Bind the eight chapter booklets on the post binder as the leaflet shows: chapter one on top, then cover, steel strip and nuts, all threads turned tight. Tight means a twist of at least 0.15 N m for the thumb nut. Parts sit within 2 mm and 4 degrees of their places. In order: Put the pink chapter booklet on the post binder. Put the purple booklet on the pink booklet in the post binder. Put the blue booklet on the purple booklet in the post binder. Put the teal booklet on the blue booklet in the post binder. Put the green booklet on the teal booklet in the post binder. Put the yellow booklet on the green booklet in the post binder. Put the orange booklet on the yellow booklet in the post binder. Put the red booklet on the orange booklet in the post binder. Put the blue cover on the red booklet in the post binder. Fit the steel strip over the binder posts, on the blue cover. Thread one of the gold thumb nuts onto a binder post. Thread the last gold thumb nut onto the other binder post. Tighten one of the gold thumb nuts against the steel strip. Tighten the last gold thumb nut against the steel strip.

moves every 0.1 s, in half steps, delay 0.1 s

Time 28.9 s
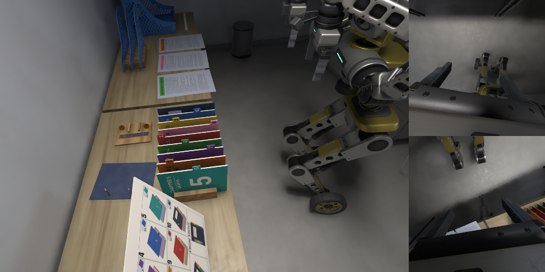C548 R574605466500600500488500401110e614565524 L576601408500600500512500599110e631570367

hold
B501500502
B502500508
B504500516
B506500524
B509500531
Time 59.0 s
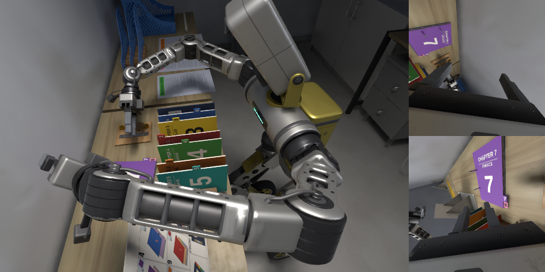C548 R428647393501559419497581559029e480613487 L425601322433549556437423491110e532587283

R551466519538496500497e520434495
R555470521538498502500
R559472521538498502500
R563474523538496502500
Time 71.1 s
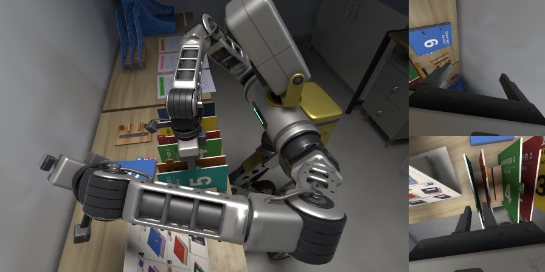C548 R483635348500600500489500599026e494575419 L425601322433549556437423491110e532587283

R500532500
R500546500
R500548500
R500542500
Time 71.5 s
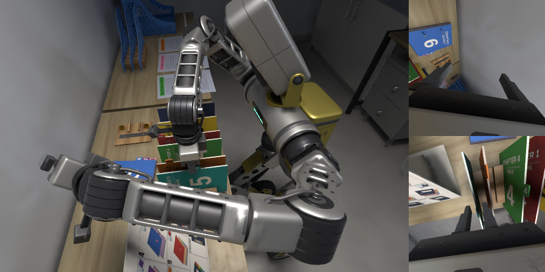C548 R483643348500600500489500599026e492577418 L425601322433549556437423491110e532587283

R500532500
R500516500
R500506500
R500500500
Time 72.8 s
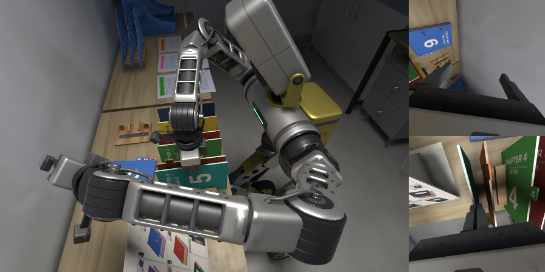C548 R483641348500600500488500599004e493576419 L425601321433549556437423491110e532587283

R476418509484502499500
R459442516472502499500
R447470523466502498500
R447490525464502498500
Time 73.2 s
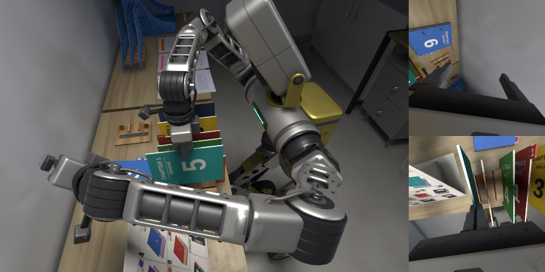C548 R477626350500599485490515598004e490574432 L425601321433549556437423491110e532587283

R447498523464504498500e472514584
R445498523464504498500e476520579
R445498525464502498500
R445498525464502498500
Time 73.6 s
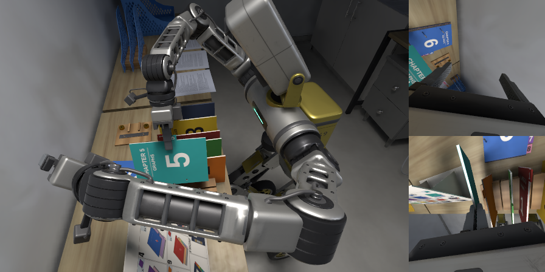C548 R465625355502591459493541591004e484578449 L425601321433549556437423491110e532587283

R447496525464504498500
R447494523464504498500
R445494525464502500500
R443496527464502500500
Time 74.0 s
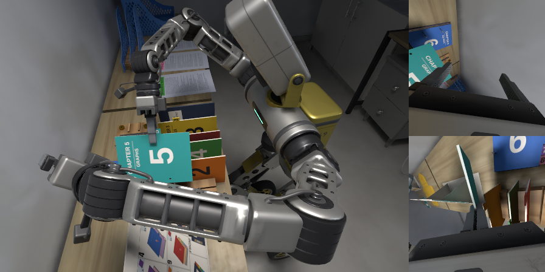C548 R452624361501574433495567574004e479589464 L425601322433549556437423491110e532587283

R443498527464504498500
R443502527464504498500
R441508529464502498500
R438514531464502498500
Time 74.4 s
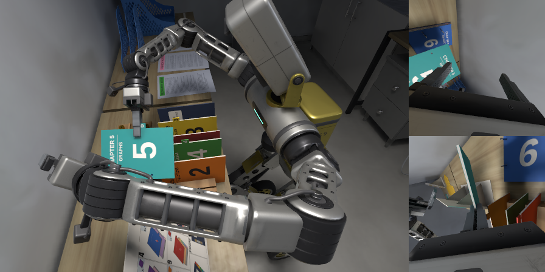C548 R441624367500557418497582557004e476603475 L425601322433549556437423491110e532587283

R434528536464504498500
R432542538466504498500
R438558535472502499500
R447570529478502499500
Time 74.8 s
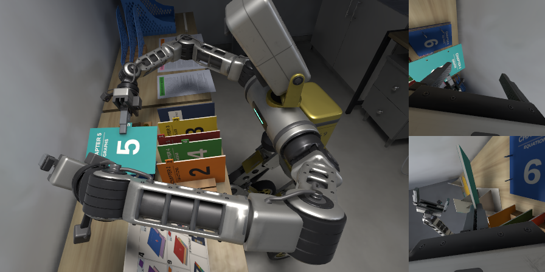C548 R425634375499532405500595532004e474622481 L425601322433549556437423491110e532587283

R459578520484502499500
R471578514488502501500
R482576505492500500500
R490572503494500500500
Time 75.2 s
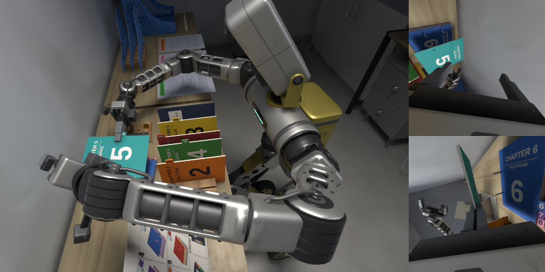C548 R419648378498523403500597523004e474636480 L425601322433549556437423491110e532587283

R494560500
R496546498498500500500
R500526498
hold
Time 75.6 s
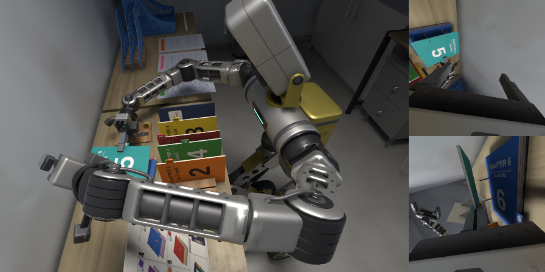C548 R418661378499521402500598521004e474642478 L425601322433549556437423491110e532587283

hold
hold
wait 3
R500500498
R500502496
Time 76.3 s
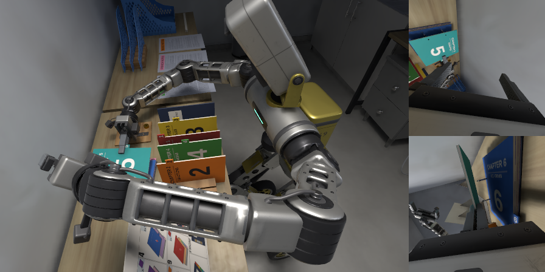C548 R418661378499521402500598521004e474642478 L425601322433549556437423491110e532587283

R502508496500498498500e498494496
R502514500e498500496
R500518500
R498522500
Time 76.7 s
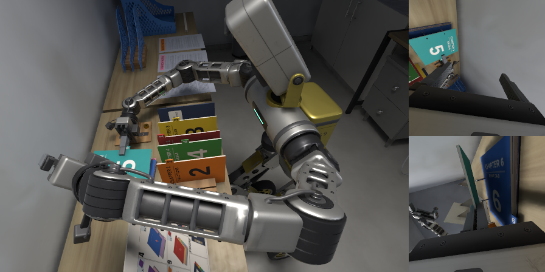C548 R418664378500521402501598521004e473642477 L425601322433549556437423491110e532587283

R500524500
R500526500500500500515
R500516500
hold
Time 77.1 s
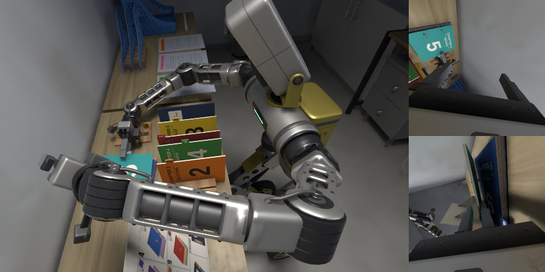C548 R418668378500521402501598521019e473645476 L425601322433549556437423491110e532587283

hold
R500500500500500500518
hold
R500500502500500500518
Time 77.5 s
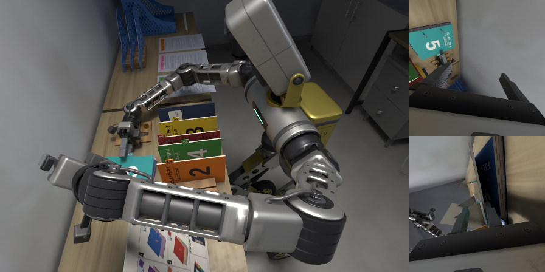C548 R418668378500521402501598521037e473645476 L425601322433549556437423491110e532587283

hold
R500500506
R499500526
R501498548
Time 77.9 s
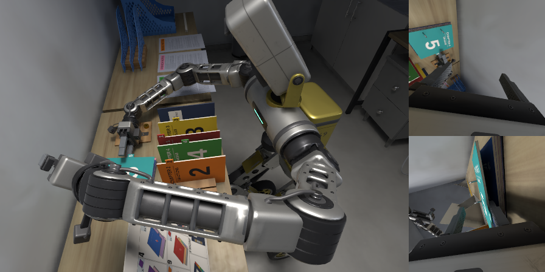C548 R418668380500521402501598521055e474645478 L425601321433549556437423491110e532587283

R501490562
R505476562502500500495
R516458537512500501500
R532446508524498503494
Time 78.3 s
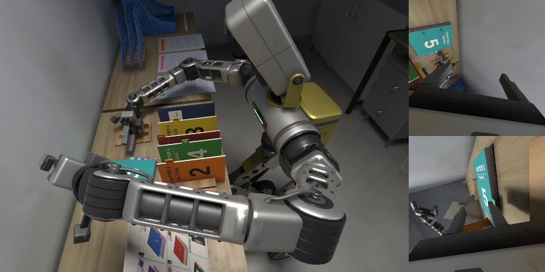C548 R419663392499525403500597525050e478641486 L424601322433549556437423491110e532587283

R544446490532496502500
R545452486536496500494
R545456486536496500500
R547456486536498502494
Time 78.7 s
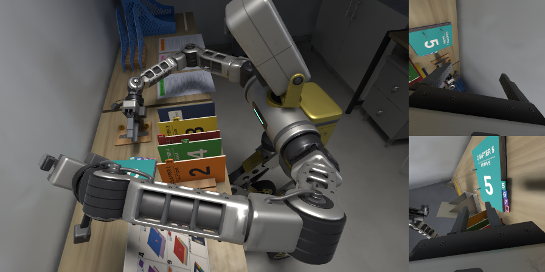C548 R429652389501548412498588548038e479625489 L425601322433549556437423491110e532587283

R549458485536498502500
R549460485536496502497e501422480
R549466485536496500500
R551468485538498502497
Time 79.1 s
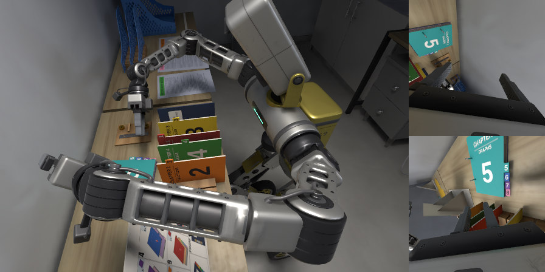C548 R439644386502570428496572570029e479609485 L425600322433549556437423491110e532587283

R553472485538498502500
R555472485536498502500
R557476485536496500500
R559480483536496502500
